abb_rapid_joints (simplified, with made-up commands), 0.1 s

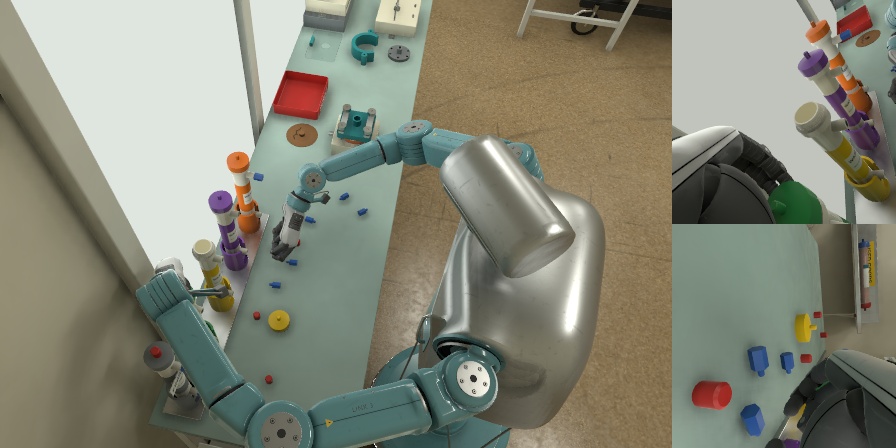R joints 66 31 -74 75 103 -42 -106, 588 -71 30, 56 25 -79, -40 92 0, 14, tips 18 26 107, 17 67 107, 6 44 74. L joints 111 44 -92 76 104 -62 -13, 625 227 285, -1 0 -100, -73 68 1, 45, tips 16 -16 124, 21 -76 125, 4 -77 125. Torso joints 259. Base. Camera 194 563 1254, 18 -52 -83, -93 -36 3
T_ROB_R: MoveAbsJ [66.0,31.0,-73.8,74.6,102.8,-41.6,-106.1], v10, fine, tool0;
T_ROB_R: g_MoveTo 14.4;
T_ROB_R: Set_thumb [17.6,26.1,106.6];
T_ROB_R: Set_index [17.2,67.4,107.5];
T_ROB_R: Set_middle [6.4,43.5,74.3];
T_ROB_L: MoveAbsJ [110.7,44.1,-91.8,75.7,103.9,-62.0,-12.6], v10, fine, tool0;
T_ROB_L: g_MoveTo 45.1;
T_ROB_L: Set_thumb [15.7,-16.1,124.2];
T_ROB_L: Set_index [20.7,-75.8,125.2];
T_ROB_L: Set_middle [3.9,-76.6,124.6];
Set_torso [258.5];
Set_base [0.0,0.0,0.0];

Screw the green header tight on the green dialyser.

T_ROB_R: MoveAbsJ [66.0,31.1,-73.8,74.6,102.8,-41.5,-106.1], v10, fine, tool0;
T_ROB_R: g_MoveTo 14.6;
T_ROB_R: Set_thumb [17.6,25.9,106.6];
T_ROB_R: Set_index [17.0,66.8,107.1];
T_ROB_R: Set_middle [6.4,43.7,74.0];
T_ROB_L: MoveAbsJ [106.9,40.2,-86.0,64.8,113.1,-70.2,-37.8], v500, fine, tool0;
T_ROB_L: g_MoveTo 30.4;
T_ROB_L: Set_thumb [15.7,-27.1,122.6];
T_ROB_L: Set_index [20.7,-68.8,124.2];
T_ROB_L: Set_middle [3.9,-72.7,124.1];
